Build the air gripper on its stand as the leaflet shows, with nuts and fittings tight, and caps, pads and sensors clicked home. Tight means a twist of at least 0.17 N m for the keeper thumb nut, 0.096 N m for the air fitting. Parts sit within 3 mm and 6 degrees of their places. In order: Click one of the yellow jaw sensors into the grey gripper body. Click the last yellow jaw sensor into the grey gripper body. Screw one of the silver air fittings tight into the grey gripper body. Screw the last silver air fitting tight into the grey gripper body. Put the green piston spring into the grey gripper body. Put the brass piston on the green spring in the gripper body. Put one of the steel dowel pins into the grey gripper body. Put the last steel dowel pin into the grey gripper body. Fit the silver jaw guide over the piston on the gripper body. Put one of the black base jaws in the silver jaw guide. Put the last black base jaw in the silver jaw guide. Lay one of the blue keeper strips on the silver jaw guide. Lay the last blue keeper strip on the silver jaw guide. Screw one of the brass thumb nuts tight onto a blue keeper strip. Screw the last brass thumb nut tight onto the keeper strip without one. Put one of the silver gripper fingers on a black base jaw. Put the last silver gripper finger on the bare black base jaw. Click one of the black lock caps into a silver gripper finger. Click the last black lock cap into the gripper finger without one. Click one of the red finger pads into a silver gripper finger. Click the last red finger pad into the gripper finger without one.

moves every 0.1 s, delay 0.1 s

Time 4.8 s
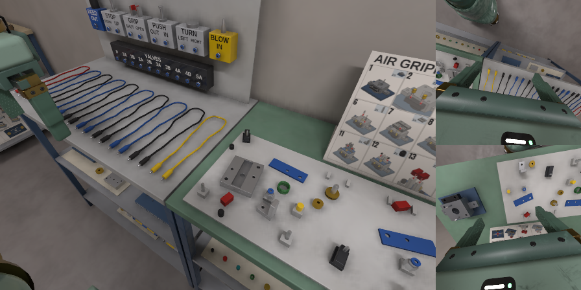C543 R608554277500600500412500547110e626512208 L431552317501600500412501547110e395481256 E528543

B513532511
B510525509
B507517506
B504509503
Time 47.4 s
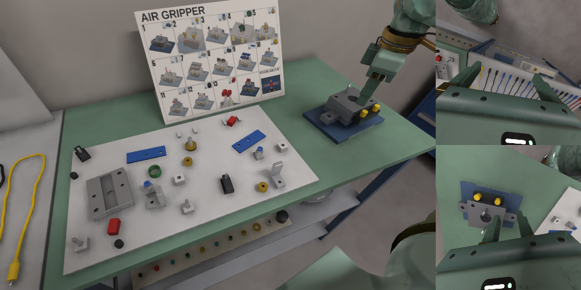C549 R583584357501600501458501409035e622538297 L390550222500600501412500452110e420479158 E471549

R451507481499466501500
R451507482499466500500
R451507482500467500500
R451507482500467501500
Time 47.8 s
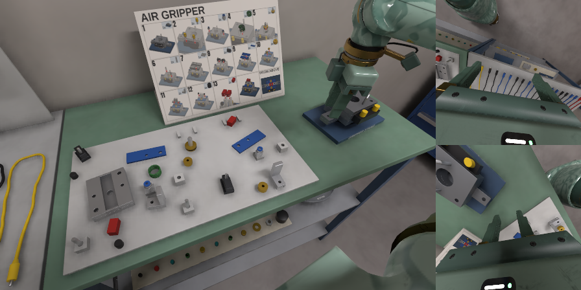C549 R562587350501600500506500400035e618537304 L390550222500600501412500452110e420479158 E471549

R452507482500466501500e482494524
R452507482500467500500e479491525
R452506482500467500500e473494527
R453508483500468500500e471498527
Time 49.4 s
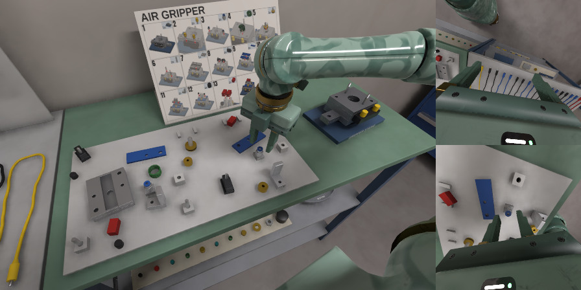C549 R528602337500600500578500437035e598539324 L390550222500600501412500452110e420479158 E471549

R500514500
R500508499
R500502500500500500465
R500500500
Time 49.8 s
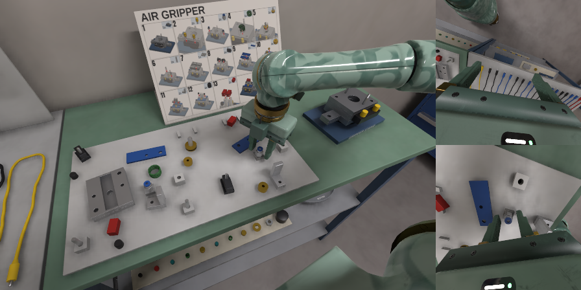C549 R528607337500600500578500437030e598540324 L390550222500600501412500452110e420479158 E471549

hold
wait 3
R501498500
R503489501500498500500
R508480503500494500500
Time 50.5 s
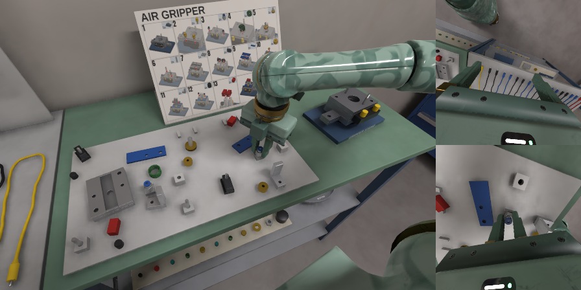C549 R528606338500600500579500438018e598540323 L390550222500600501412500452110e420479158 E471549

R522479511501484500500
R535483519500473500500
R542485523500468500500
R542485523501468500500
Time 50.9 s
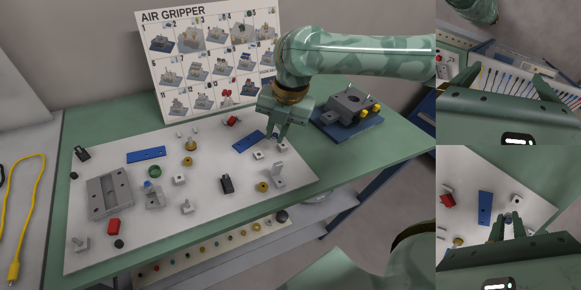C549 R543597346500600500596500474018e607538316 L389550222500600501412500452110e420479158 E471549

R542485523501468500500
R542485523501467499500
R543485523501467499500
R542485523501467500500
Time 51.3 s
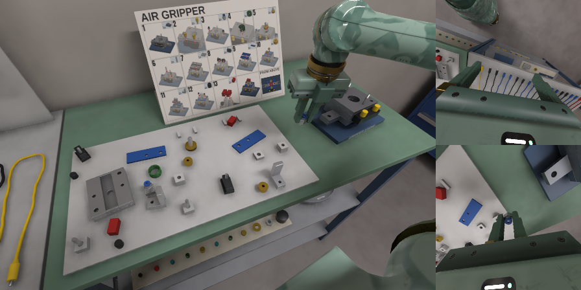C549 R559591355500600500599500516018e615538308 L390550222500600501412501452110e420479158 E471549

R542485523501467500500
R541487522501468499500
R535495519501473499500
R528504516501478499500
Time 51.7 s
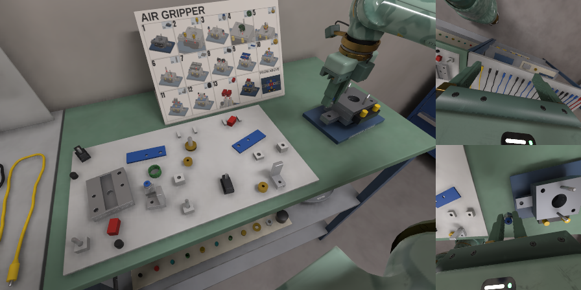C549 R578587365500600500579500561018e617537305 L389550222500600501412500452110e420479158 E471549

R516512509501487499500
R506515503500495500500
R501511500
hold
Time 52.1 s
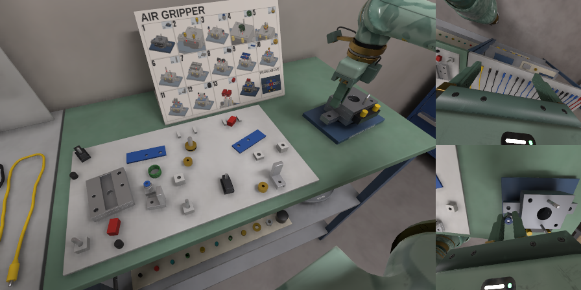C549 R581592366500600499574500567018e618538305 L390550222500600501412500452110e420479158 E471549

hold
R500499500
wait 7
R500506500
R499512501
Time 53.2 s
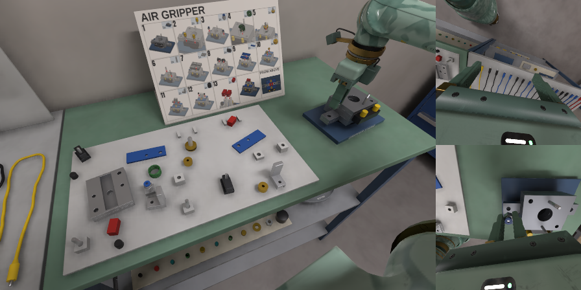C549 R580592367500600500574500567018e618538305 L390550222500600501412500452110e420479158 E471549

R499515501
R500513501
R500510500
R500507500
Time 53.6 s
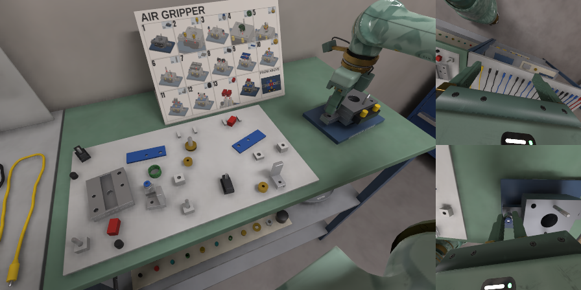C549 R580598367500600499574500567018e617539305 L390550222500600501412500452110e420479158 E471549

R500504500501500500500
hold
hold
R500501500500523500500
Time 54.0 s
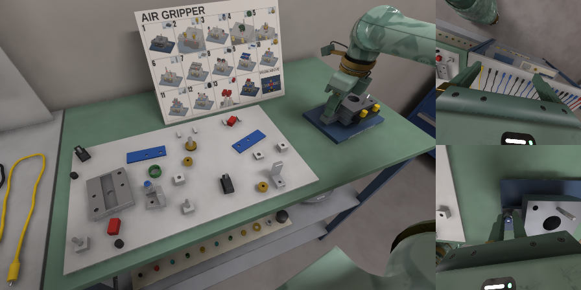C549 R580599367500600500574500567018e617539305 L389550222500600501412500452110e420479158 E471549

R500501500499545500500
R500501500499554501500
R500501500499555501500
R500501500499555501500
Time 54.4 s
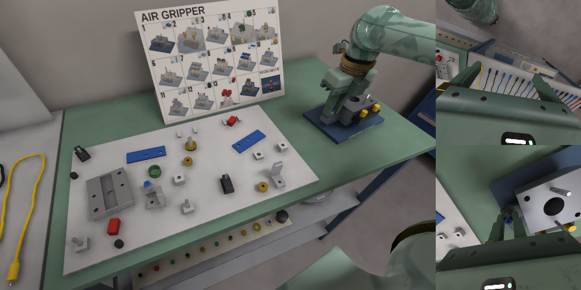C549 R580599367500600500599500511018e617539305 L390550222500600501412500452110e420479158 E471549

R499501500499555501500
R499501500499556501500
R499501500499555501500
R499501499499556501500
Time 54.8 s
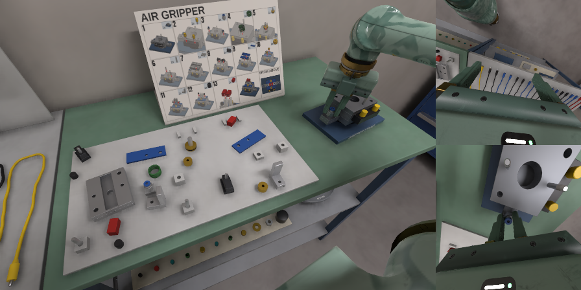C549 R580599367500600500570500428018e617539305 L389550222500600501412500452110e420479158 E471549

R499501500499556501500
R498500500499555501500
R498500500499556501500
R498500500499555501500
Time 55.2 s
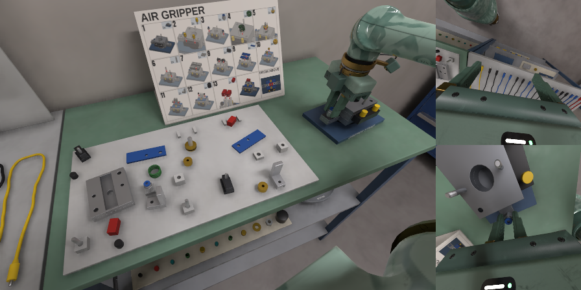C549 R580599367501600500506500400018e617539305 L389550222500600501412500452110e420479158 E471549

R498500500499555501500
R498500501499556501500
R498500501500555501500
R498500501500555501500
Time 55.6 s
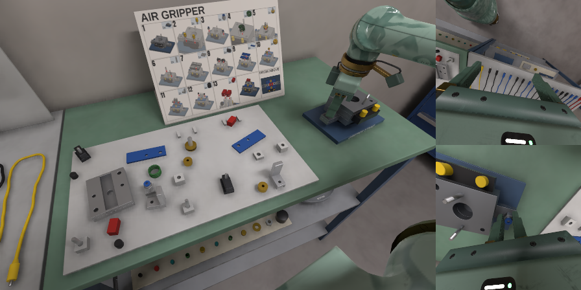C549 R580599367501600500431500428018e617539305 L389550222500600501412500452110e420479158 E471549

R499500501500555501500e500498501
R499500501500555501500
R499500502500556502500
R499500502500556502500
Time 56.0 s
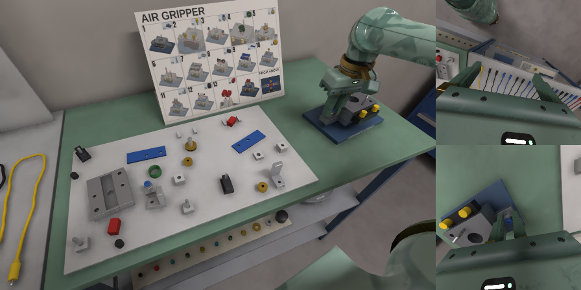C549 R580600367501600500400501499018e617540305 L389550222500600501412500452110e420479158 E471549

R499500502500556501500
R499500502500556501500
R500500501500555501500
R500500501500555501500
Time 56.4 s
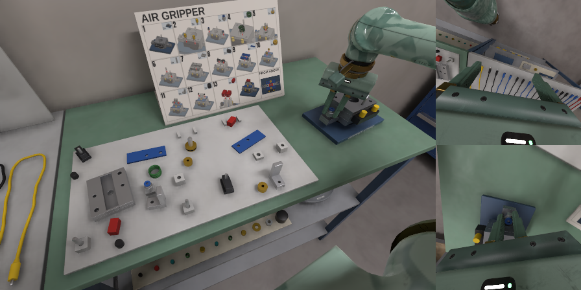C549 R580600367501600500431500573018e617540305 L389550222500600501412500452110e420479158 E471549

R500500501500552501500
R500500501500533501500
R500500501500512500512
hold
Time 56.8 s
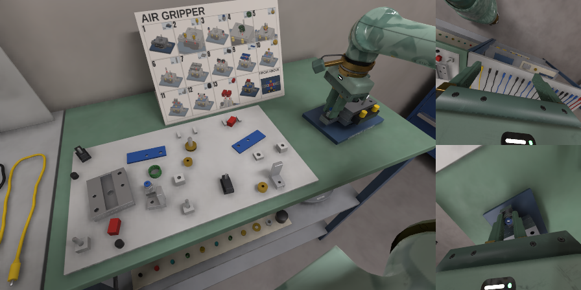C549 R580600367500600500483500599021e617540305 L389550222500600501412500452110e420479158 E471549

hold
hold
R500499499500497500500
R500499500500478500500
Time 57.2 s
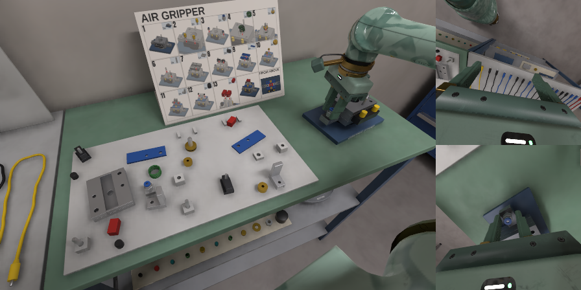C549 R580600367500600500482500598030e617540305 L389550222500600501412500452110e420479158 E471549

R500500500501457500500
R500500499501447500500
R501499499501446500500
R500499500501446499500
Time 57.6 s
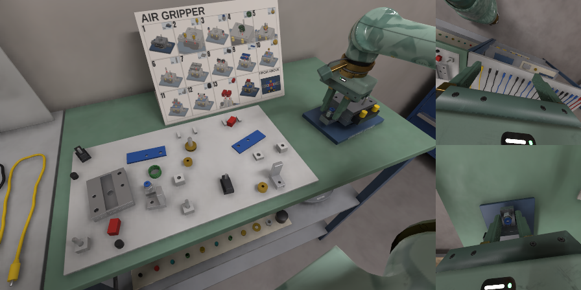C549 R580600367500600500429500571030e617540305 L389550222500600501412500452110e420479158 E471549

R500500500501446499500
R500500500500445499500
R500500500500446499500
R500499500501446500500e501499501
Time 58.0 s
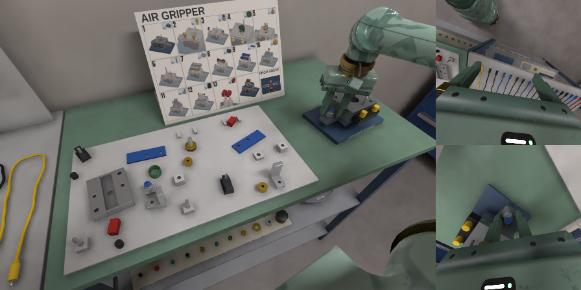C549 R580600367500600500400500498030e617540305 L389550222500600501412500452110e420479158 E471549

R500499500501446500500
R500499499501446500500
R500500499500446499500
R500500500501446499500
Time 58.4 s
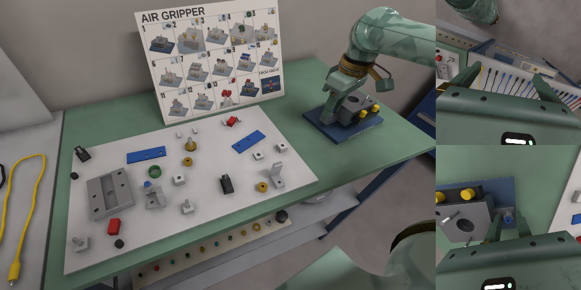C549 R580600367500600500432500427030e617540305 L389550222500600501412500452110e420479158 E471549

R500500500501446499500
R501500499501446500500
R500499500501446500500
R500500500501446499500e500496500 Le500501500
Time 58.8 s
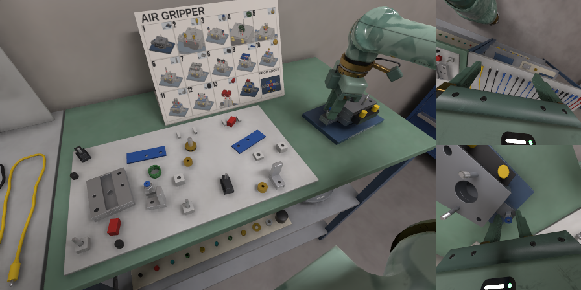C549 R580600367500600500505500400030e617540305 L389550222500600501412500452110e420479158 E471549

R500500500501445499500
R500499500501442500500
R501500499501444500500
R501500499501446499500
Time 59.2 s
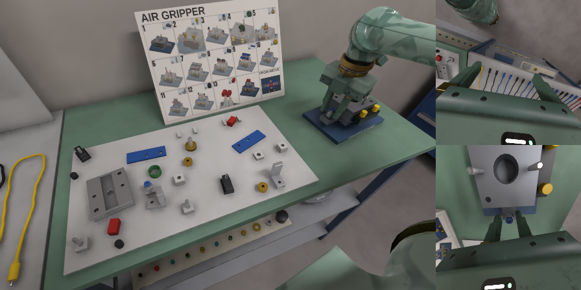C549 R580600367500600500576500435030e617539305 L389550222500600501412500452110e420479158 E471549

R500499500501446499500
R499499500501446500500
R500499500501446500500
R501500499501446499500
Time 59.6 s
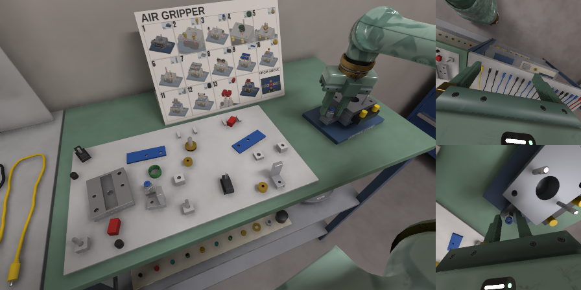C549 R580600367500600500599500510030e617539305 L389550222500600501412500452110e420479158 E471549

R500500499501450499500
R500500500500468500500
hold
hold
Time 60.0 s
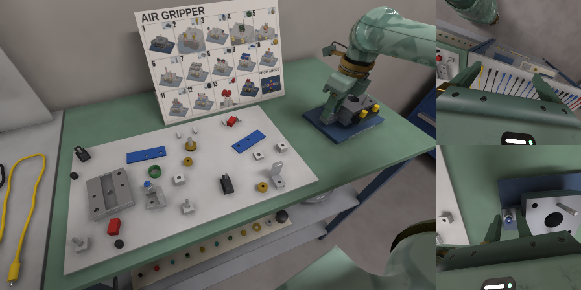C549 R580600367500600500578500563030e617539305 L389550222500600501412500452110e420479158 E471549

R500499500500500500500
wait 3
R500500499500499500500
R501501499500498500470
R501501499
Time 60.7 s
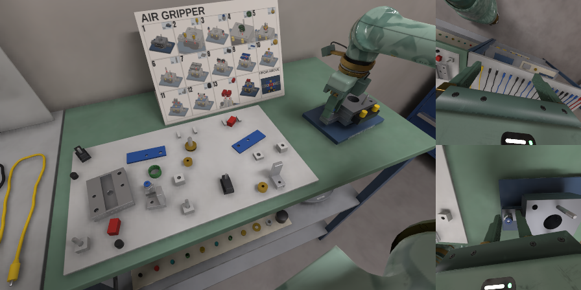C549 R580600367500600500577500564028e617539305 L389550222500600501412500452110e420479158 E471549

hold
hold
R500500499500503500500
R500500499500522500500
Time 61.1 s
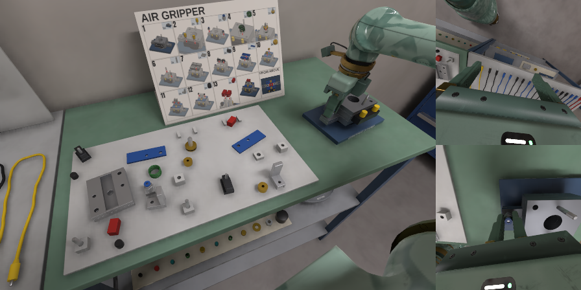C549 R580600367500600500577500563018e617539305 L389550222500600501412500452110e420479158 E471549

R500500499500543500500
R500500499499553501500
R500500499499555501500
R500500499499555501500
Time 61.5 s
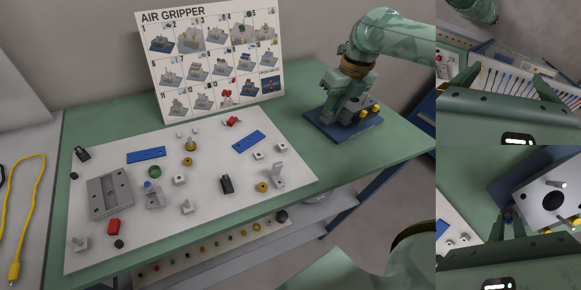C549 R580600367500600500600500498018e617539305 L389550222500600501412500452110e420479158 E471549

R500500499499555501500
R500500499499555501500
R500500499499555501500
R499500499499554501500
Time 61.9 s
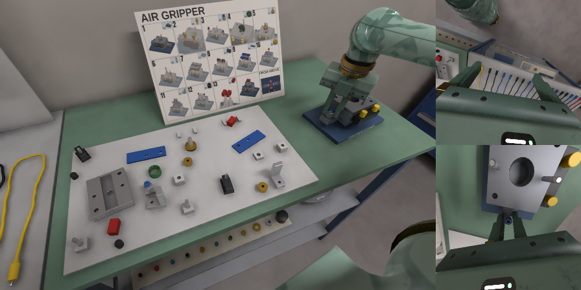C549 R580600367500600501567500425018e617539305 L389550222500600501412500452110e420479158 E471549

R499500499499554501500
R499500499499554501500
R499500499499555501500
R499500500499555501500
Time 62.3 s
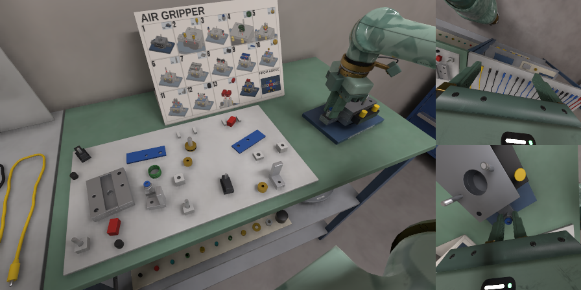C549 R580600367500600501492501400018e617539305 L389550222500600501412500452110e420479158 E471549

R499500500499555501500
R499500500499555501500
R499500500499554501500
R499500500499555501500
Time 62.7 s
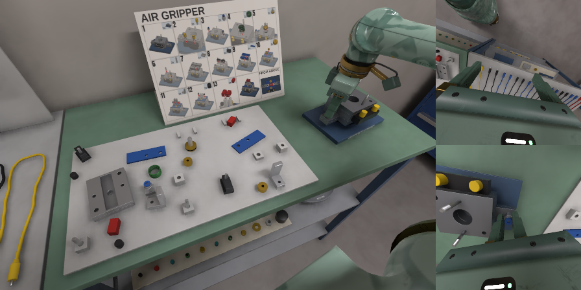C549 R580600367501600500422501437018e617540305 L389550222500600501412500452110e420479158 E471549

R499500500499555501500
R500500501499554501500
R500500501500555501500
R500500501500555501500
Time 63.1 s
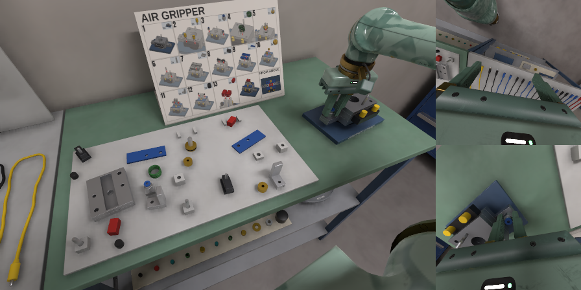C549 R580600367501600500401501513018e617540305 L389550222500600501412500452110e420479158 E471549

R500500501500555501500
R500500501500555501500
R500500501500555501500
R500500501500555501500
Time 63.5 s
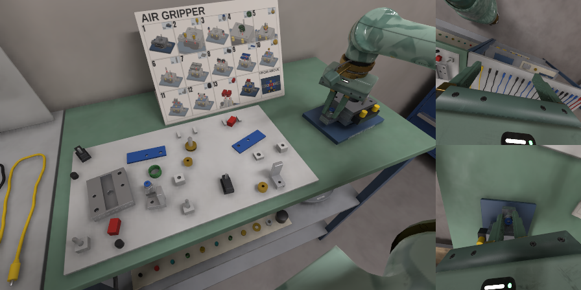C549 R580600367501600500442501581018e617540305 L389550222500600501412500452110e420479158 E471549

R500500500500551501500
R501500500500532501500
R501500500500511500512
R501500500500502500500
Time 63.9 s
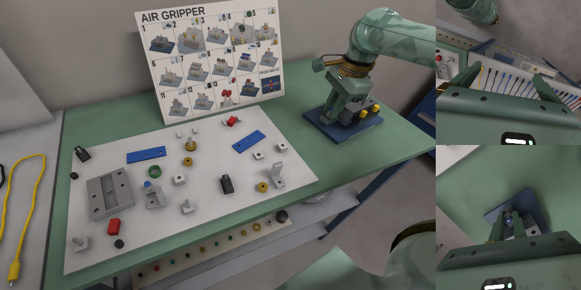C549 R580600367500600500487500599020e617540305 L389550222500600501412500452110e420479158 E471549

hold
hold
R500500500500496500500
R500500500501478500500
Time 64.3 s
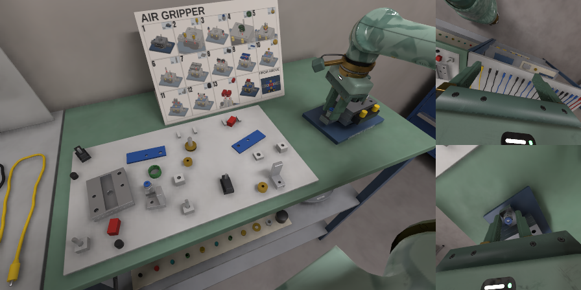C549 R580601367500600500485500599030e617540305 L389550222500600501412500452110e420479158 E471549

R500499500501458500500
R500499499501448499500
R499500499501446499500
R500500500501446499500
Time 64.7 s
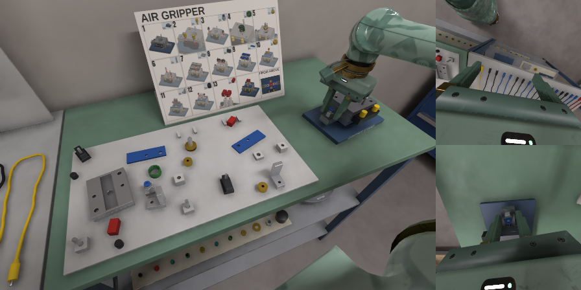C549 R580601367500600500425500566030e617540305 L389550222500600501412500452110e420479158 E471549

R500499500500446500500
R500499500500446500500e500498501
R500500500501445499500
R500500500501445499500
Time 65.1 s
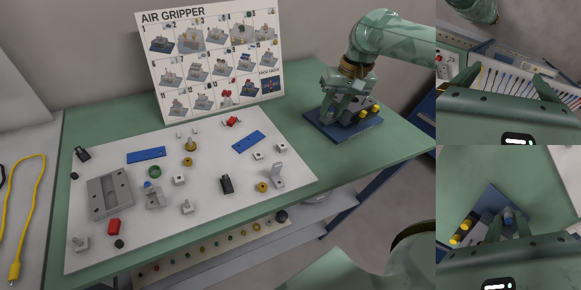C549 R580601367500600500400500491030e617540305 L389551222500600501412500452110e419479158 E471549

R500500499501446499500
R500499500501446500500
R500499500501446500500
R500500499500446499500
